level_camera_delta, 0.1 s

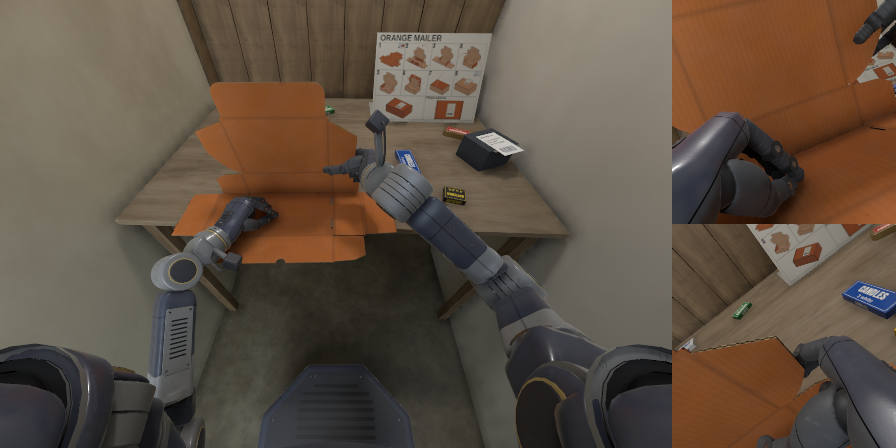R 5 313 450, -76 40 51, 60 14 79, 57, tips 15 11 124, 24 82 125, 6 84 125, -10 40 66, -21 39 59. L -170 429 391, 48 68 56, -6 66 -75, 0, tips 16 -46 123, 26 -50 125, 6 -53 125, -10 -41 62, -22 -39 56. Base. Head 0 50. Camera 443, 0 76 64, 100 0 0

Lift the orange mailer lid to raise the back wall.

R501511459519488498498t500500500i500500500m500496499r499500500l501500500 L502510502497501501500t499498499i497507497m500505499r500500500l500500500 B500500500
